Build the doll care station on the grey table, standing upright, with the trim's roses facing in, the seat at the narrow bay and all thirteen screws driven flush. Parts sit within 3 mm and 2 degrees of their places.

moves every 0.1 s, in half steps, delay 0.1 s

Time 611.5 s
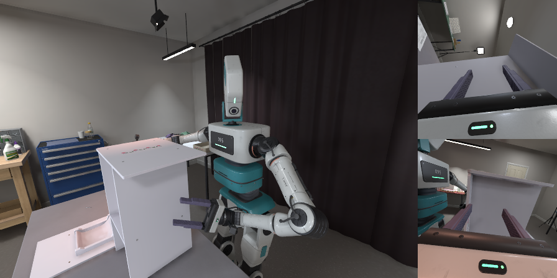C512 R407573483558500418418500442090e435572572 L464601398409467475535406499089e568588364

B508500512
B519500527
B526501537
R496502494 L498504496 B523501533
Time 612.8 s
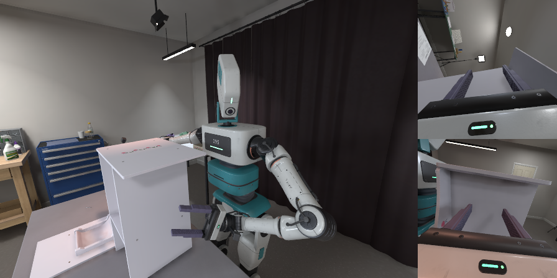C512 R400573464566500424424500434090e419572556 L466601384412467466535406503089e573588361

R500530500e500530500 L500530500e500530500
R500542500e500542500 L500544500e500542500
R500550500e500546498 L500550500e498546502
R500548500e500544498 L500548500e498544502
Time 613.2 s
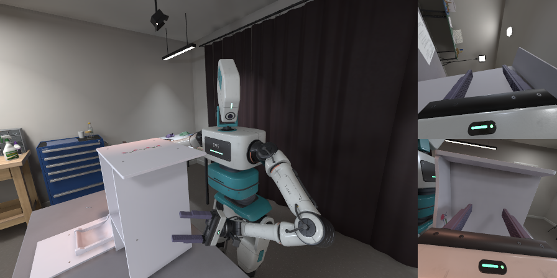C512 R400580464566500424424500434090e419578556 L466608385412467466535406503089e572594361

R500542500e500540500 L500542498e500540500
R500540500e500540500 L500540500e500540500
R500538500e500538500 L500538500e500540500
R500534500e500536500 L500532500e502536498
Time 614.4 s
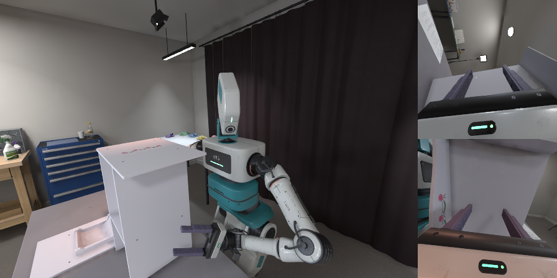C512 R400594464566500424424500434090e419593556 L466622384412467466535406503089e573609361

E445506
E412510
E383513
E363516
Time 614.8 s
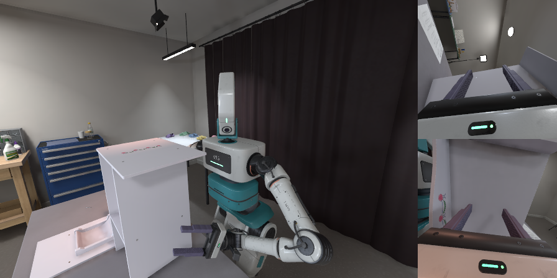C512 R400594464566500424424500434090e419593556 L466622384412467466535406503089e573609361

E353517
E356517
E369515
E394512
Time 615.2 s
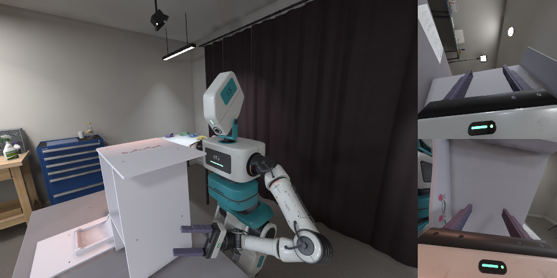C512 R400594464566500425425500434090e419593556 L466622384412467466535406503089e573609361

E427508
hold
hold
hold
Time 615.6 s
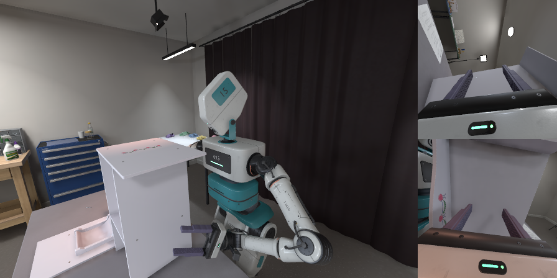C512 R400594464566500425425500434090e419593556 L466622384412467466535406503089e573609361

hold
hold
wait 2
R500502500500500500538 L489512471505498489538
R500504500 L480522438509498480500
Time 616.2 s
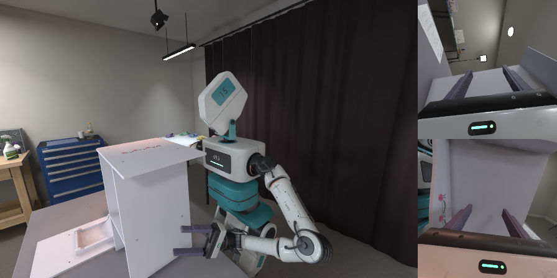C512 R400594464566500424424500434090e419593556 L465622384412468466533406502089e573609361

L476522409514496474500
R502504501 L476518390518494471500
R502504501 L482498381521494474500
R500504500 L489476382521494479500
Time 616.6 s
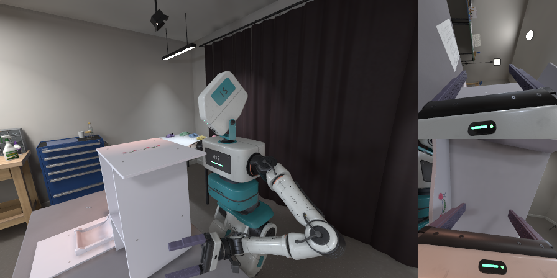C512 R401595464566500424424500434128e419593556 L460626359409492459513401490127e581596358

R500504500 L496452390521494488500
R500504500 L502432402520496494500
R500504500 L503414418518500499500
R503504499 L502402435515504505500
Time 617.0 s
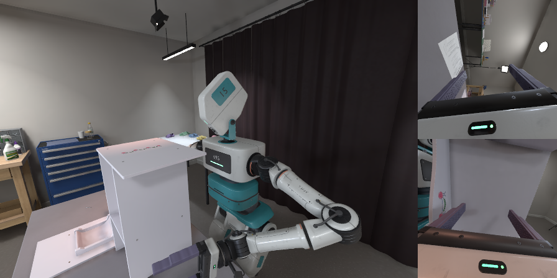C512 R401595464566500424424500434128e419594556 L459611338410504457508403475127e591584359

R503504499 L499404455513508506500
R500504500 L496410476510514507500
L496426489508514506500
R500502500 L498448495505510504500
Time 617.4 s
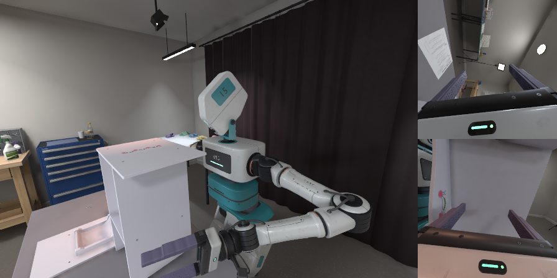C512 R401596464566500424424500434128e420594556 L459592331406503466509406466127e596578361

R500502500 L499472497
L498492499500502500500
hold
hold
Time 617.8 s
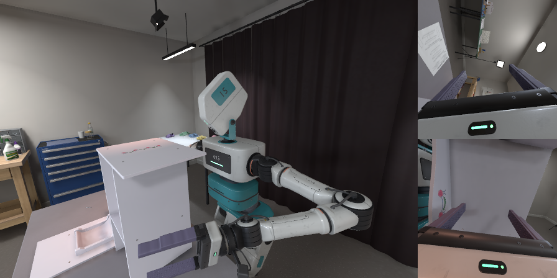C512 R401597464566500425425500434128e420594556 L459588331405503468509407465127e597578361

L499500502
hold
L490500517504508500500
R500502500 L474498545510526498500
L468492564510538498500
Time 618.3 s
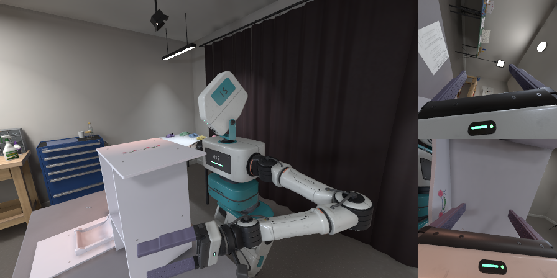C512 R401597464566500425425500434128e420594556 L457588334404504473507407463127e596578360

R503502499 L474488570510538498500
R503502499 L482486571512538499500
R500502500 L484484577512540499500e485520495
L486502602515548496500e473530492
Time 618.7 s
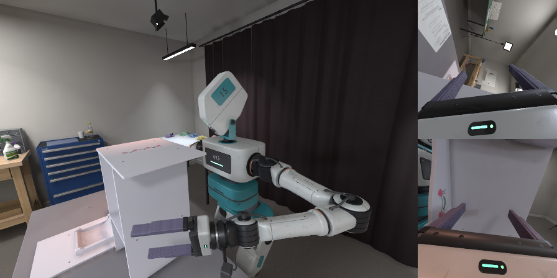C512 R401597464566500424424500434128e420594556 L452586349400506503494411455127e593580359

R500504500 L488520629520558496500e461534489
L499534641522562495500
R500504500 L508540640523562493500
L516540627523556493500
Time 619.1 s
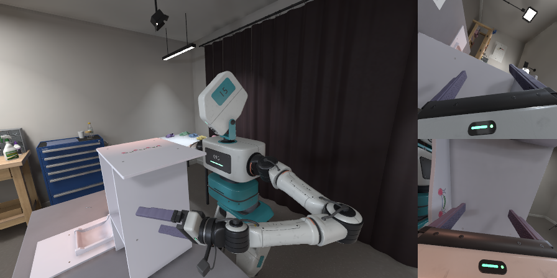C512 R401598464566500425425500434128e420594556 L450589373408506539473418450127e586586357

R500502500 L522536609520548494500
R500502500 L522528585518538495500
R502504501 L519520564513530495500
L511510534
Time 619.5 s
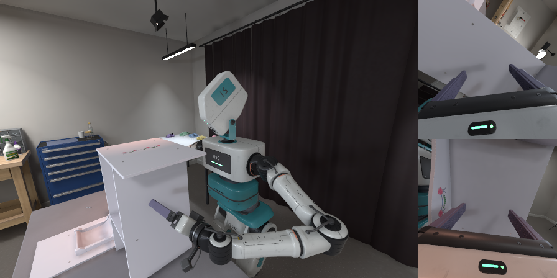C512 R401598464566500424424500434128e420594556 L454597397429501570451427452127e577593356

R500500500 L502504510
L500502500500502500500
hold
hold
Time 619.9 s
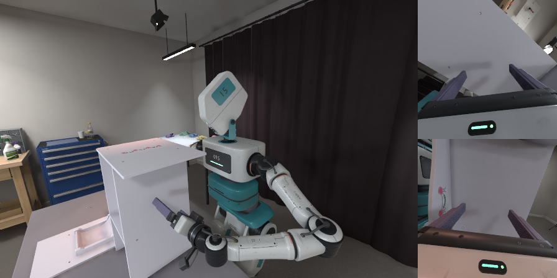C512 R401598464566500424424500434128e420594556 L456599401435500576447429453127e575595356

hold
hold
R515500483499498502500 L486500516
R529500467 L472500531500498500500
R532502464 L467500538
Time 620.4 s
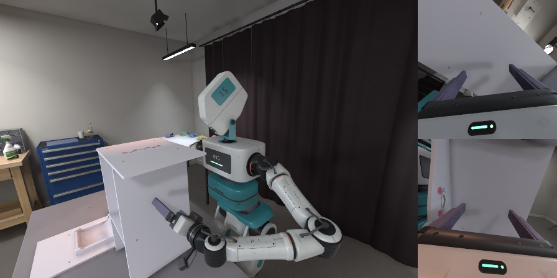C512 R403598461566500425425499434128e420595555 L453598404434500575447429453127e572596356

R528500469 L471500533
R516500481 L484498519
L496498505
R500500500 L500500500
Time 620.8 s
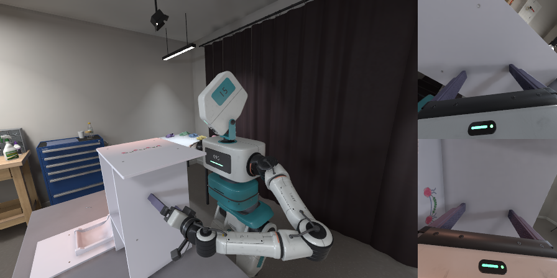C512 R408599456566500425425499434128e420596555 L449598409434500575447429453127e568597356

hold
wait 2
R503502499 L499502502
R505502494 L495502506
R509500491 L490500511
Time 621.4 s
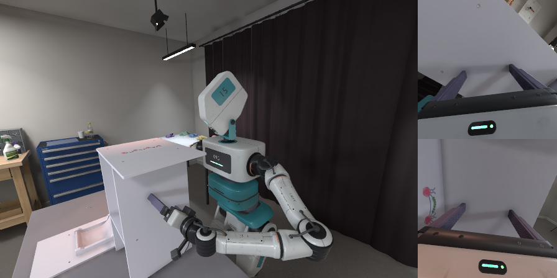C512 R408599455566500425425499434128e420596556 L448599409434500575447429453127e568597356

R510500487 L490500511
R515500483 L488500512
R519500478 L485500517
R523500475 L481500522
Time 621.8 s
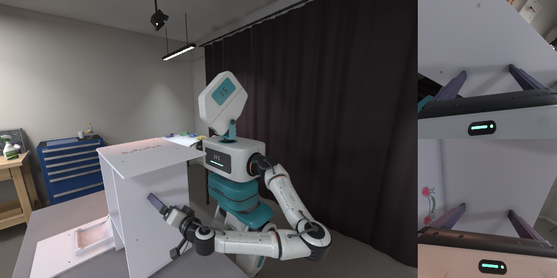C512 R408599455566500425425499434127e420596556 L448599410434500575447429453127e567597356

R526500472 L479500526
R528500469 L477500527
L476500528
R528490469 L476490528
R529472467 L476472528
R530452470 L477454531
R532436473 L483436536
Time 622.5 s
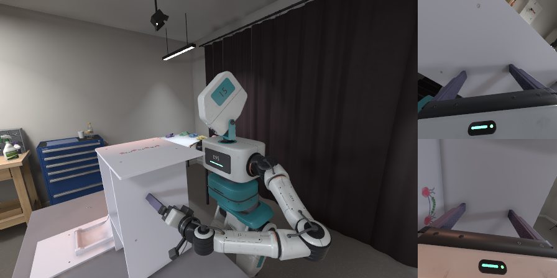C512 R407598455565501424424501435127e420596556 L447598409434502575446430453127e567597356

R539432474 L488430541
R538438471 L486436540
R536450470 L484450539
L485464542
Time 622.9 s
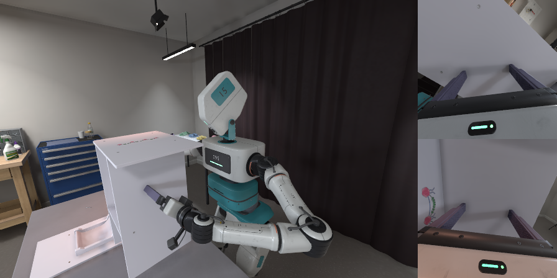C512 R407588455565502424424501435127e420592557 L446588409433502575446430453127e567591354

hold
hold
hold
R538478471 L488476541
hold
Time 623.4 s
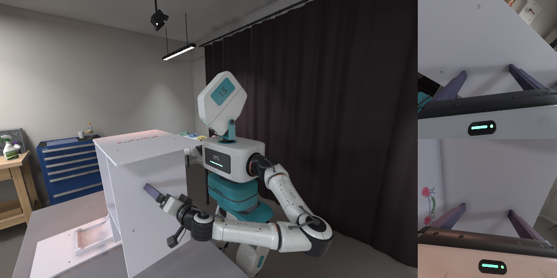C512 R407587455565502424424501435127e420592557 L446588409433502575446430453127e567591354

R538476469499496497500 L487474538504502502500
R542470462506496487500 L491466533512500492500
R543462456513494477500 L494458526518500484500
R546458453516496474500 L496454522522500481500
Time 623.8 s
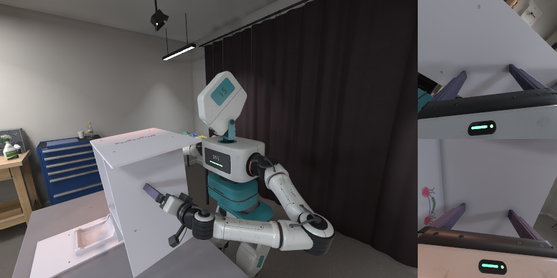C512 R408586454565501424424509435127e419592557 L447586408433503574442436450127e567590354

R542460451516496474500 L493456519523500480500
R542462453516498474500 L491458520524500481500
R540466452516498474500 L488462516524502482500
R538470451518498475500 L488468516524500482500
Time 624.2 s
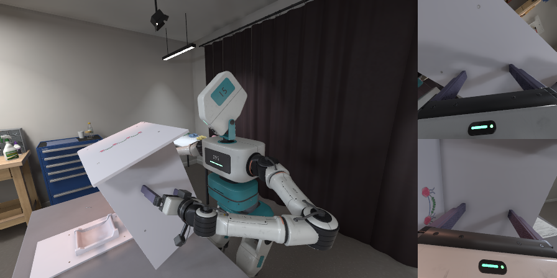C512 R409582449566500425429534438127e418590554 L449581403433504575431459441127e569585353

R538476451518498475500 L488476516524500482500
R540484452518500475500 L488482516524500482500
R540492452518500475500 L486488516524500482500
R534498450517498477500 L484494515524500482500
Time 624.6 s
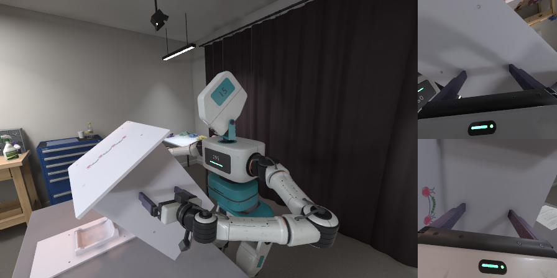C512 R410582444565500424439560448127e417590551 L449582398435504576425486436127e569583353

R536504451517500477500 L483498514522500481500
R538510451518500475500 L484506515523500480500
R539516454518500475500 L488510516523498480500
R537524453518500475500 L486520516523498480500
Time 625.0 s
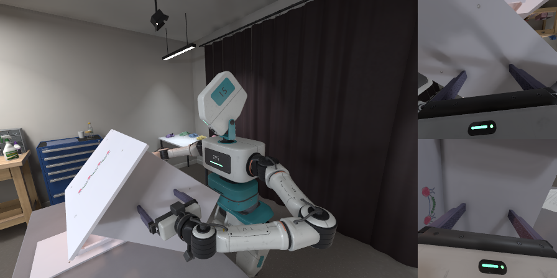C512 R411588439565499424453578459127e416591548 L450588393436504577424512436127e568584353

R536528451519500478500 L483526514522498481500
R534532450519500478500 L481532513523498480500
R534538450520500476500 L482538516523498480500
R537544449520500476500 L482544516523498480500
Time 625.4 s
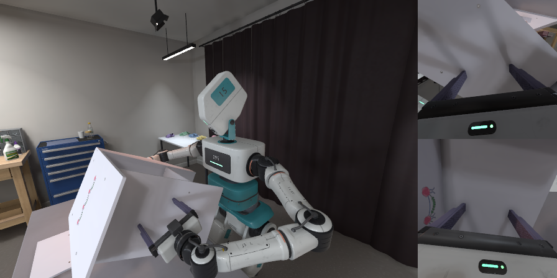C512 R411600434564499423470592473127e416595544 L450599388437503577429537440127e565587353

R538548451520502476500 L482548516521498479500
R536550451520502476500 L480550515521498479500
R535556448520500476500 L480554515519498478500
R533558447519500478500 L477558516519498478500
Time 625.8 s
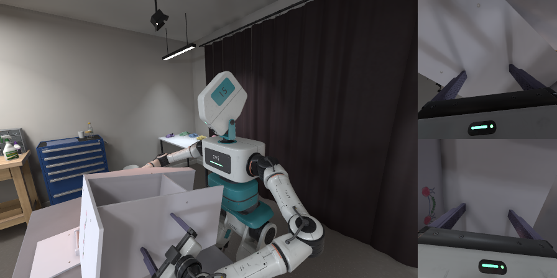C512 R412616430563499423489599489127e417601539 L450615383437502578438559448127e561593354

R534556450516500481500 L478554519516498481500
R534542456510500489500 L478540527510498489500
R536526461504500495500 L475526535504500495500
R536516466 L474516541500500500500
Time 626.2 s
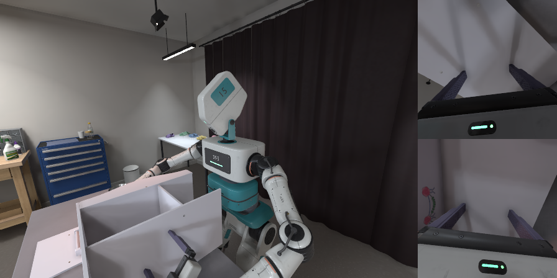C512 R412630427562499422500600499127e418607533 L450630380437502578446571455127e556599356

R537508464 L473508543
R535502463 L472502542
R537498462 L472498542
R537500464 L472500542
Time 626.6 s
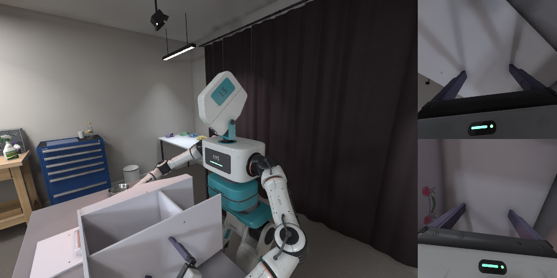C512 R413635427562499422500600499127e419609531 L450634380437501578445570455127e554601357

R535506463 L471502544
L468500545
hold
hold
R519506487 L486500526
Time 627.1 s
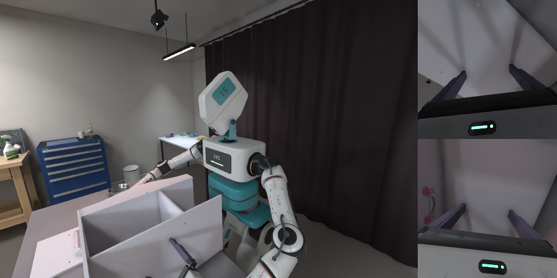C512 R413635426563500422500600499127e419608530 L451635380437500578445571455127e553602358

R501506507 L502498505
R484506530 L519498482
R465500548 L534498461
R464498545 L537498453
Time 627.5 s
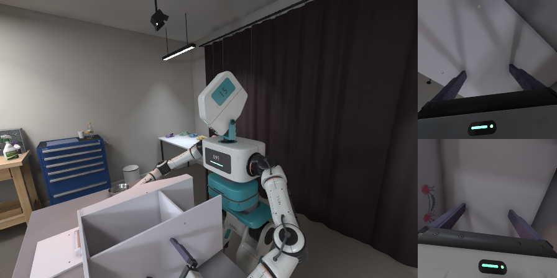C512 R410636431563499422499600499128e419609531 L453635377437501578445570455127e555601357

R471498533 L530498463
R483498518 L516498479
hold
R500500500 L500500500
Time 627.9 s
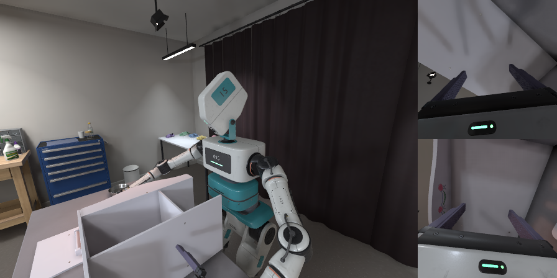C512 R405636437563499422499600498128e419608531 L458635371437502578445570454127e557601357

hold
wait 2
E492498
E470493
E437484
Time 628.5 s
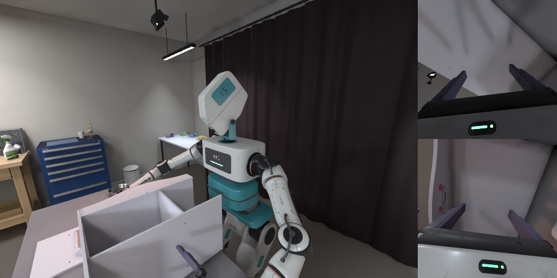C512 R405636437563499422499600498128e419608531 L458635371437502578445570454127e557601357

E404476
E380470
E369467
E374468
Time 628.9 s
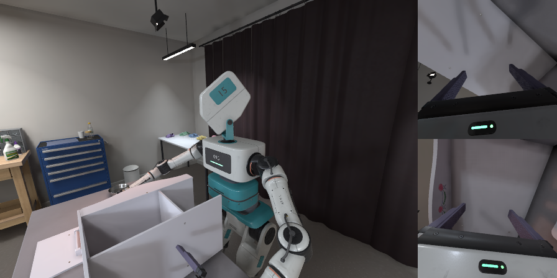C512 R405636437563499422499600498128e419608531 L458635371437502578445570454127e557601357

E394473
E427482
hold
hold
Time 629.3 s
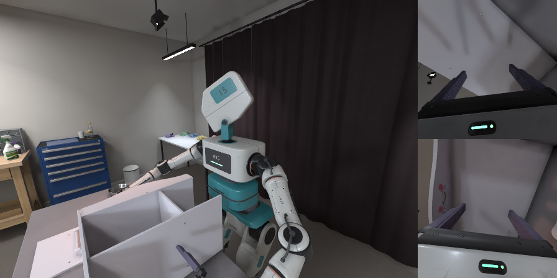C512 R405636437563499422499600498128e419608531 L458635371437502578445570454127e557601357

hold
hold
hold
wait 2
R474508529506504508460
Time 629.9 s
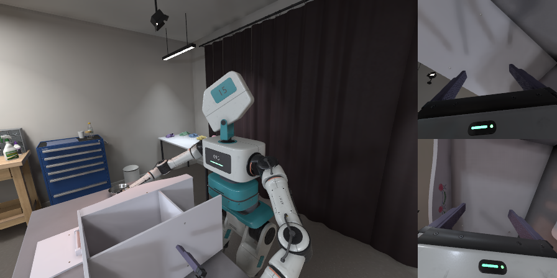C512 R405636437563499422499600498128e419608531 L458635371437502578445570454127e557601357

R450518561512508519460
R430522589516510528460
R423524601518510531500
R423524610520510530460
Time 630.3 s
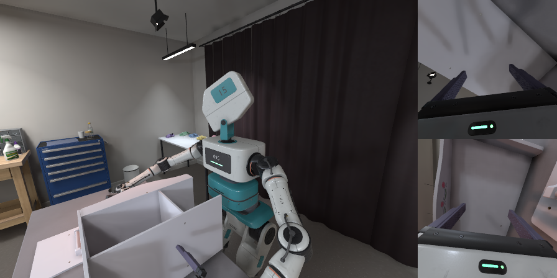C512 R396639448558512420487599506118e418604537 L458635371437502578445570454127e557601357

R428522615520510530460
R435518620520508530460
R438516623521508529460
R445516626522508527460
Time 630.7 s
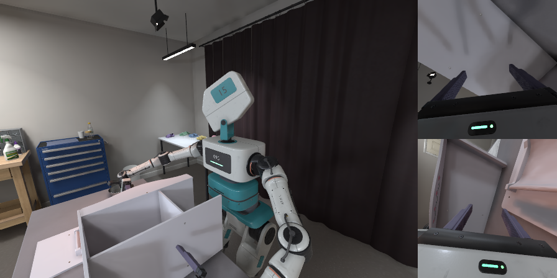C512 R380644474546537419466591522083e418597548 L458635371437502578445570454127e557601357

R451516630522506527460
R458516631522504527471
R463516632524502526500
R470518636526500525500
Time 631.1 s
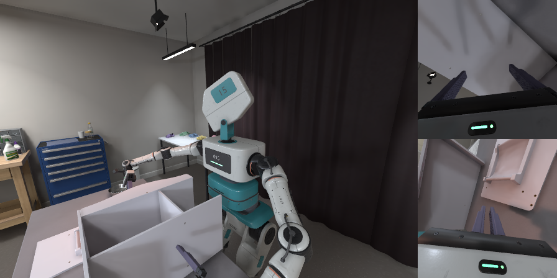C512 R369647502532558425449577538013e420590558 L458635371437502578445570454127e557601357

R475520638529498526500
R482520639530494525500
R488522640532490524500
R493526642537484524500
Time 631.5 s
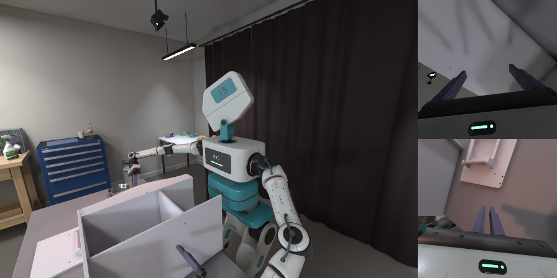C512 R363651532520577440435557551013e423585566 L458635371437502578445570454127e557601357

R493528642538476523500
R490526637542466521500
R487524625547460521500e503482510
R480518606546454520500
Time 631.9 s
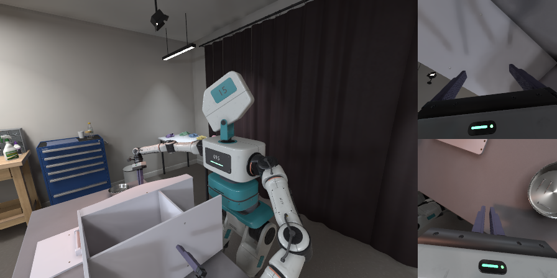C512 R361658567512595472416525548013e426581571 L458635371437502578445570454127e556601357

R470512587544450516500
R457508562542448512500
R448500539539446512500
R439494522538444512500
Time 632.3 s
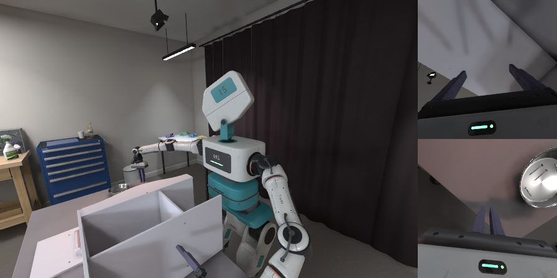C512 R355660583506600503402505522013e424580569 L458635371437502578445570454127e556601357

R431490505535442512500
R428488489534442510500
R424484473534444510500
R425482462530446510500
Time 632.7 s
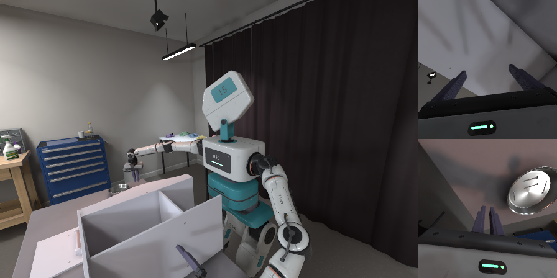C512 R339657585488594532404497473013e420580562 L458635371437502578445570454127e556600357

R430484454527452509500
R445488458521462507500
R461490466513472504500
R480494483506484504500
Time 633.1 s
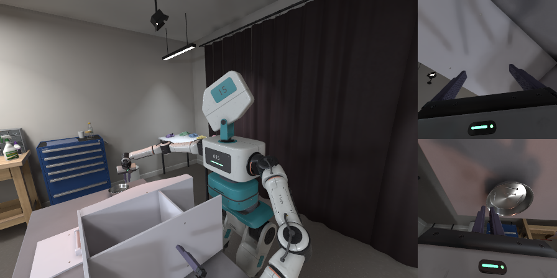C512 R326654576472587541417499444013e418581558 L458635371437502578445570454127e556600357

hold
R500500500500500500500
hold
R500502500
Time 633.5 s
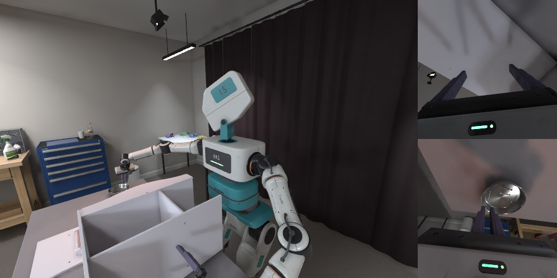C512 R324653574468585541421500439013e418581557 L458635371437502578445570454127e556600357

hold
hold
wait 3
R501500502
hold
